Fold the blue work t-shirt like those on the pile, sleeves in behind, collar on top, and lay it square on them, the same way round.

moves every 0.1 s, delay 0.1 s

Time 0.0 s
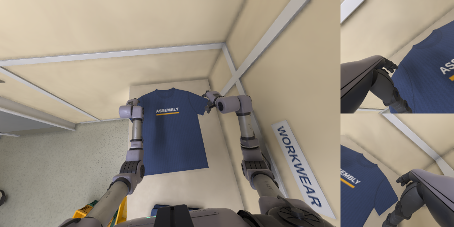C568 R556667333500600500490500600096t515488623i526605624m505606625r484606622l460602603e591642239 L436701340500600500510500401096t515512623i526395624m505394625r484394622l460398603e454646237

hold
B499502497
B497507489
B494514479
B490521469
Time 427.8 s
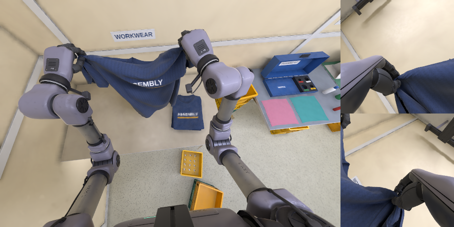C568 R510584349486561578455426550002t515540624i521556625m505557626r489550622l471552609e552639262 L415583340492564576495576435000t515451621i522440626m505442625r489447622l471446609e426640247

R500435501
R501431502
R501475498
hold
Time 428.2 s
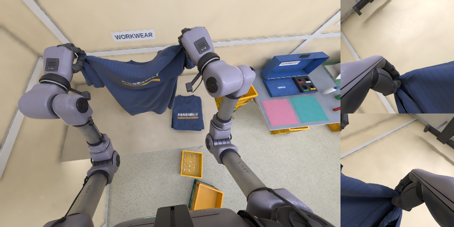C568 R510576349486561578455425549001t515539624i521555625m505556625r489550622l471551609e551635269 L415583340492564576495576436000t515451621i522440626m505442625r489447622l471446609e426640247

hold
hold
hold
hold
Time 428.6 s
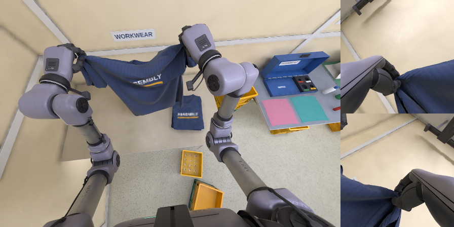C568 R510575349486561578455426550001t515539624i521555625m505556625r489550622l471551609e551634269 L414583339492564576495576435000t515451621i522440626m505442625r489447622l471446609e426639247

hold
R499500501
hold
hold
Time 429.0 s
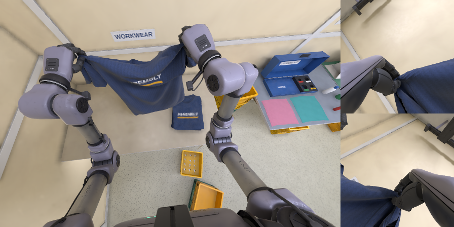C568 R510576349486561578455426550001t515539624i521555625m505556625r489550622l471551609e551634269 L414583339492564576495576435000t515451621i522440626m505442625r489447622l471446609e426639247

hold
hold
hold
hold
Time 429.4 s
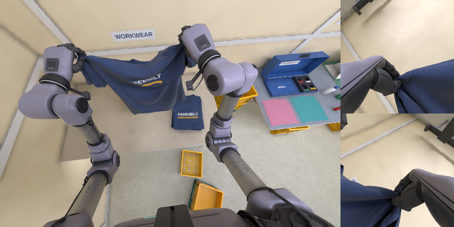C568 R510575349486561578455426550001t515539624i521555625m505556625r489550622l471551609e551634269 L414583339492564576495576435000t515451621i522440626m505442625r489447622l471446609e426639247

hold
hold
hold
hold
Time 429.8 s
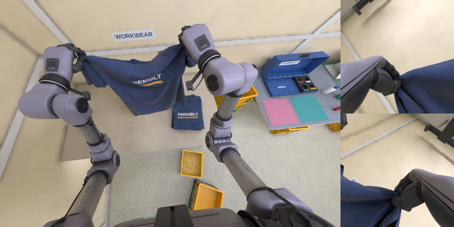C568 R510575349486561578455426550001t515539624i521555625m505556625r489550622l471551609e551634269 L414583339492564576495576435000t515451621i522440626m505442625r489447622l471446609e426639247

hold
hold
hold
hold
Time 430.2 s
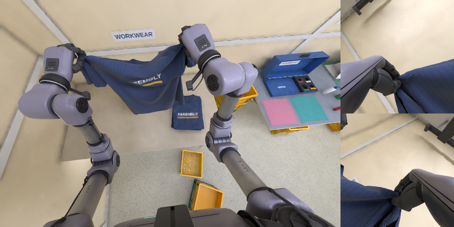C568 R510576349486561578455426550001t515539624i521555625m505556625r489550622l471551609e551634269 L414583339492564576495576435000t515451621i522440626m505442625r489447622l471446609e426639247

hold
hold
hold
hold
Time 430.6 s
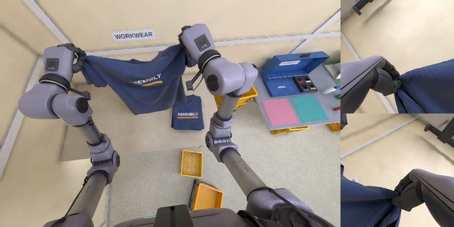C568 R510576349486561578455426550001t515539624i521555625m505556625r489550622l471551609e551634269 L414583339492564576495576435000t515451621i522440626m505442625r489447622l471446609e426639247

hold
hold
hold
hold
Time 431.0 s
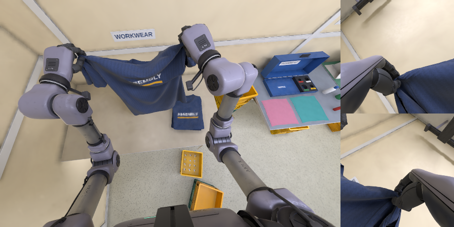C568 R510576349486561578455426550001t515539624i521555625m505556625r489550622l471551609e551634269 L414583339492564576495576435000t515451621i522440626m505442625r489447622l471446609e426639247

hold
hold
hold
hold
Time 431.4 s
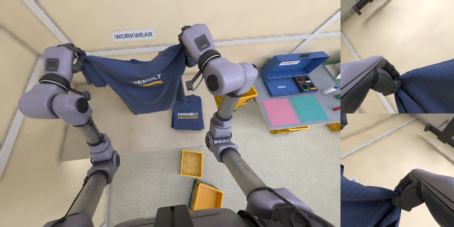C568 R510575349486561578455426550001t515539624i521555625m505556625r489550622l471551609e551634269 L414583339492564576495576435000t515451621i522440626m505442625r489447622l471446609e426639247

hold
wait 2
R500524500
R500549500
R500563500
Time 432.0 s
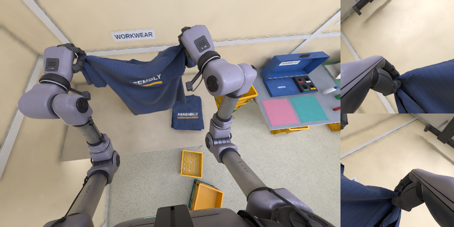C568 R510579350486561578455426550001t515539624i521555625m505556625r489550622l471551609e551636266 L415583339492564576495576435000t515451621i522440626m505442625r489447622l471446609e426640247

R500552500
R500486500
R500421501
R501430501
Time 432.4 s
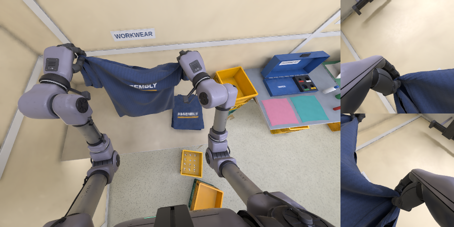C569 R510593349485561578455426550001t515539624i521555625m505555625r489550622l471551609e552643256 L414583339492565576495576435000t515451621i522440626m505442625r489447622l471446609e426639247

R500484498
R500552499
R500584501
R500519499
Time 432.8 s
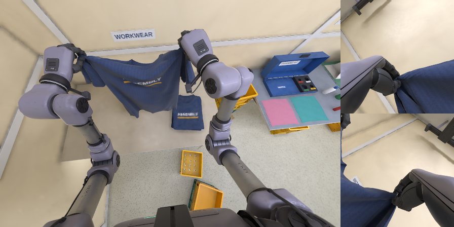C568 R510584350486561578455426550000t515540624i521555625m505555625r489550622l471551609e552639262 L415583340492564576495576435000t515451621i522440626m505442625r489447622l471446609e426640247

R500434500
R501430502
R501476499
hold
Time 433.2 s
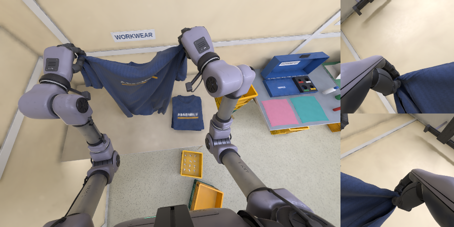C568 R510576350486561578455425549000t515540624i521555625m505555625r489550622l471551609e551634269 L415583340492564576495576436000t515451621i522440626m505442625r489447622l471446609e426640247

hold
hold
hold
hold
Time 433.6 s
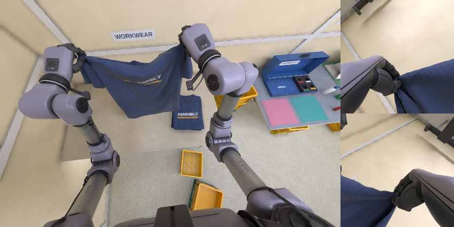C568 R510575349486561578455426550000t515540624i521555625m505555625r489550622l471551609e551634269 L414583339492564576495576435000t515451621i522440626m505442625r489447622l471446609e426639247

hold
hold
hold
hold
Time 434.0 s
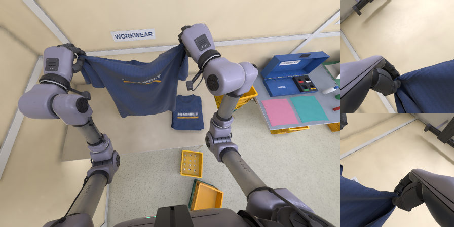C568 R510575349486561578455426550000t515540624i521555625m505555625r489550622l471551609e551634269 L414583339492564576495576435000t515451621i522440626m505442625r489447622l471446609e426639247

hold
hold
hold
hold
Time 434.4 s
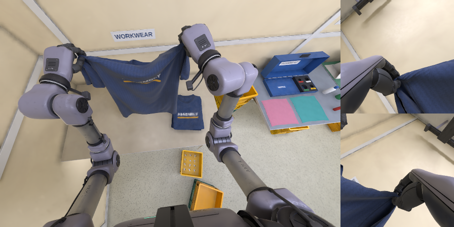C568 R510575349486561578455426550000t515540624i521555625m505555625r489550622l471551609e551634269 L414583339492564576495576435000t515451621i522440626m505442625r489447622l471446609e426639247

hold
hold
Rt501512496i500494498m500497499
Rt503526488i499486494m500493497
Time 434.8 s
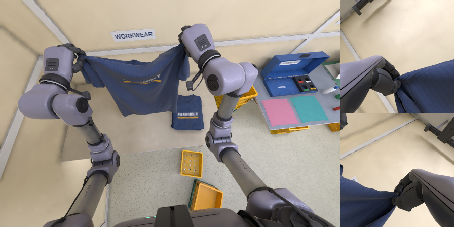C568 R510575349486561578455426550000t515540624i521555625m505555625r489550622l471551609e551634269 L414583339492564576495576435000t515451621i522440626m505442625r489447622l471446609e426639247

Rt506539477i498479489m500489494
Rt507540475i498477488m500489494
hold
hold
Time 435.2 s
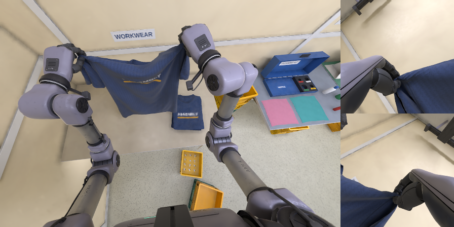C568 R510575349486561578455426550000t514543623i521555625m505554625r489550622l471551609e551634269 L414583339492564576495576435000t515451621i522440626m505442625r489447622l471446609e426639247

R499500501501500500500 L499500501501500500500
R499500502 L498500502
R498501503501500500500 L498500503
R498500505502500500500 L497500505501500500500
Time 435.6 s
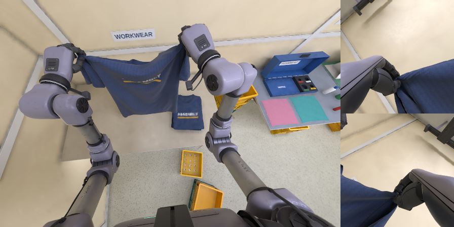C568 R510576350486560578455425549000t514543623i521555625m505555625r489550622l471551609e551634269 L414583340492564577495577436000t515451621i522440626m505442625r489447622l471446609e426640247

R497501506 L496501506
R497501507501500500500 L496501507501500500500
R497501508502500500500 L495500507
R496501509 L494500509501500500500
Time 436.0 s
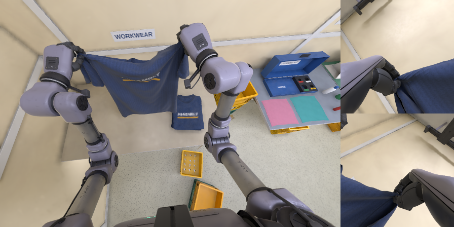C568 R509576353486559580455424548000t514543623i521555625m505555625r489550622l471551609e549634269 L412583343492563577495577437000t515451621i522440626m505442625r489447622l471446609e424639247

R495501509501500500500 L494500510
R495501511501500500500 L494501511501500500500
R495501512502500500500 L492501511
R494501513 L491501513501500501500
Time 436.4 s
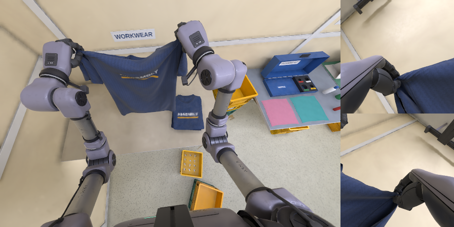C568 R507576357486557581455424546000t514543623i521555625m505555625r489550622l471551609e547634269 L410583347492562578495578438000t515451621i522440626m505442625r489447622l471446609e422638248

R494501514502500501500 L491501514
R494501515 L491501515502500500500
R493502516501500500500 L490501515
R492502517501500500500 L489501516
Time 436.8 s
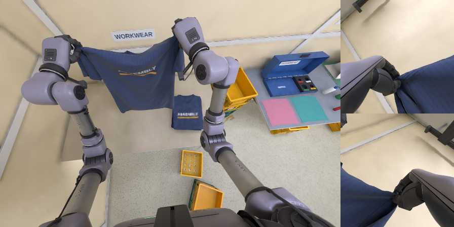C568 R504577363485555582455422545000t514543623i521555625m505555625r489550622l471551609e544633270 L406584353492561579494579439000t515451621i522440626m505442625r489447622l471446609e419636250

R492502518502500500500 L489501517
R492502519502500500500 L489501518501500500500
R492502519 L488502519
R491502520502500500500 L487501520
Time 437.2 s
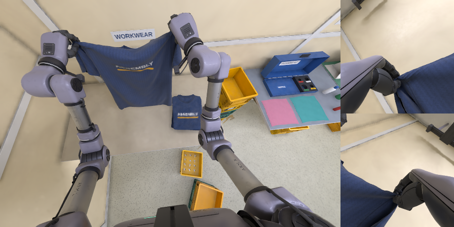C568 R500578372485554583455422543000t514543623i521555625m505555625r489550622l471551609e541629273 L401585361492560580494580440000t515451621i522440626m505442625r489447622l471446609e416631254

R490502521 L487501521502499500500
R490502522 L486502522
R491502522502500500500 L486502522
R490503523 L485501522501500501500
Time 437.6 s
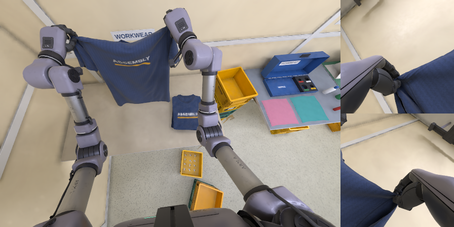C568 R496579382485552584455421542000t514543623i521555625m505555625r489550622l471551609e539625277 L395586371492559580495580441000t515451621i522440626m505442625r489447622l471446609e415627259

R489503525502500500500 L485501523
R489501525 L485501524501500500500
R490502523 L485502523
R493502515501500500500 L490501515
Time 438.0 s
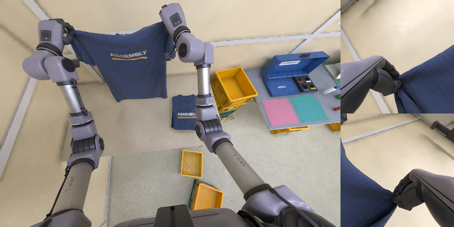C568 R492580391485551585455420540000t514543623i521555625m505555625r489550622l471551609e537620281 L389586380492558581494581442000t515451621i522440626m505442625r489447622l471446609e414621263

hold
hold
hold
R500499500
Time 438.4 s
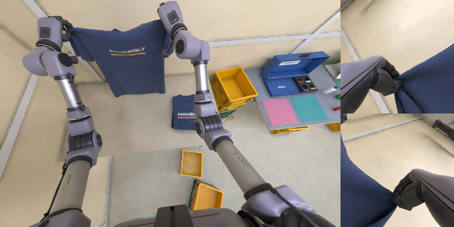C568 R490581395485550585455420539000t514543623i521555625m505555625r489550622l471551609e537617282 L387586384492558581494581442000t515451621i522440626m505442625r489447622l471446609e413618265

hold
R500499500
hold
hold
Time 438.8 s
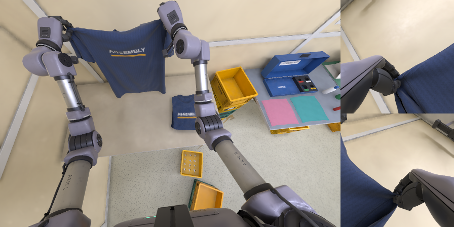C568 R490580395485550585455420539000t514543623i521555625m505555625r489550622l471551609e537617282 L387586384491558581494581442000t515451621i522440626m505442625r489447622l471446609e413618265

hold
hold
hold
hold
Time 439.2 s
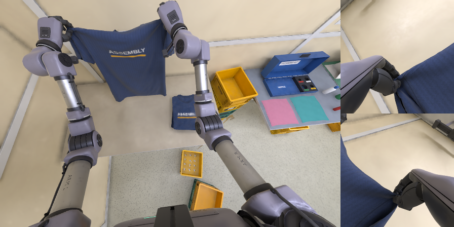C568 R490580395485550585455420539000t514543623i521555625m505555625r489550622l471551609e537617282 L387586384491558581494581442000t515451621i522440626m505442625r489447622l471446609e413618265

hold
hold
hold
hold
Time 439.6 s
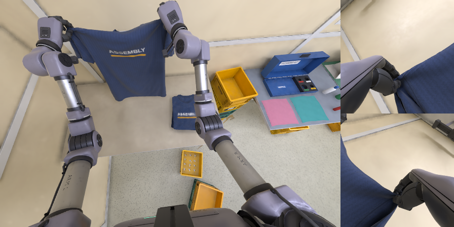C568 R490580395485550585455420539000t514543623i521555625m505555625r489550622l471551609e537617282 L387586384491558581494581442000t515451621i522440626m505442625r489447622l471446609e413618265

hold
hold
hold
hold
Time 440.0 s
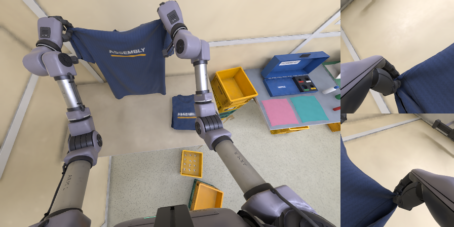C568 R490580395485550585455420539000t514543623i521555625m505555625r489550622l471551609e537617282 L387586384491558581494581442000t515451621i522440626m505442625r489447622l471446609e413618265

R500506499 L501509499
R501512498499500500500 L502518498
R501516496 L502521497
R501515495499499500500 L502519496500500500500
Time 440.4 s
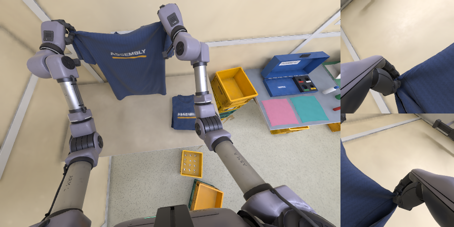C568 R491583395485550585455420540000t514543623i521555625m505555625r489550622l471551609e537619281 L387591383491558581494581442000t515451621i522440626m505442625r489447622l471446609e414620264

R501515494 L502520494
R503516494499500500500 L503519494499500500500
R502515493 L503518493
R502515493498500500500 L503519493
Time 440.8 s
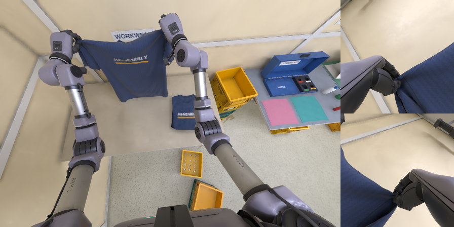C568 R491590392485552584455421540000t514543623i521555625m505555625r489550622l471551609e537623278 L388599381491558581494581441000t515451621i522440626m505442625r489447622l471446609e414625260

R503516491498499500500 L503518491499500500500
R504516490498499500500 L504517490498500500500
R504516489497499499500 L505518488
R505515487497500499500 L506516487498500499500
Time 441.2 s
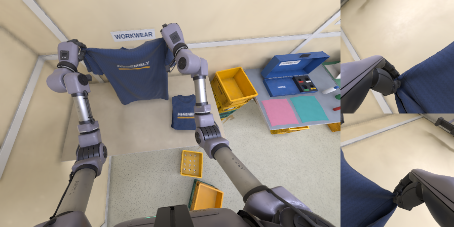C568 R493597388484554583454422542000t514543623i521555625m505555625r489550622l471551609e538628273 L390607377491560580494579440000t515451621i522440626m505442625r489447622l471446609e415630254

R506516485497500500500 L506516485
R506516483497499500500 L506516484498500500500
R507516482498499499500 L507516482498501500500
R507516482498500499500 L507515481498501500500
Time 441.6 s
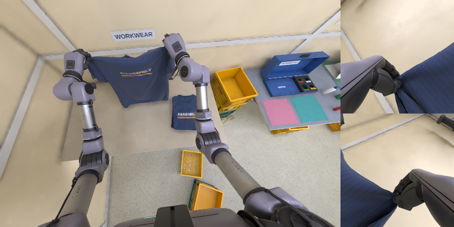C568 R495604381484558580454424545000t514543623i521555625m505555625r489550622l471551609e540634268 L392615371491562578495578437000t515451621i522440626m505442625r489447622l471446609e416636247

R507516481497500499500 L506516481498500500500
R507516481497499499500 L506516481498500500500
R506517481498499500500 L506516480498500499500
R505517480497499500500 L505516480498500500500
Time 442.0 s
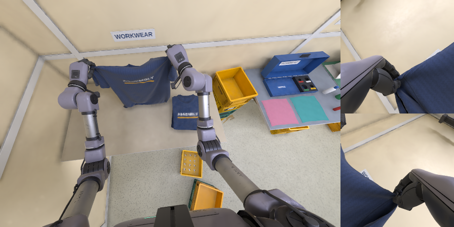C568 R498611373484561578452426548000t514543623i521555625m505555625r489550622l471551609e542640260 L395622362492564576494576435000t515451621i522440626m505442625r489447622l471446609e416641238

R505517480497500499500 L505517481498500500500
R505516481498500499500 L504516482498500500500
R503518481497499500500 L503517481498500499500
R503518482497499500500 L503517481497500499500
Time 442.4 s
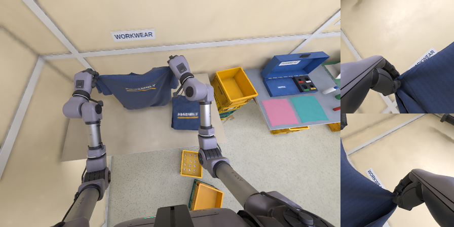C568 R500619364484563576451428550000t514543623i521555625m505555625r489550622l471551609e543645251 L397629353492567574495574433000t515451621i522440626m505442625r489447622l471446609e416645229

R503517482497499500500 L503517482497500500500
R503517481 L502518482497500500500
R503518482498500500500 L502518481
R503518481497500500500 L503518480498501500500
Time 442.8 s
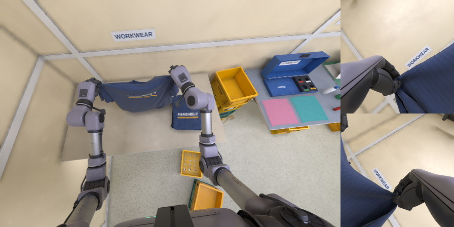C568 R501627356483566573451430552000t514543623i521555625m505555625r489550622l471551609e545649242 L398637345492570571495571430000t515451621i522440626m505442625r489447622l471446609e416648219

R503518481497499500500 L503519481497501500500
R503518481497499500500 L503518481497500499500
R503518481497500500500 L503518481497500499500
R503518481497499500500 L502519481497500500500
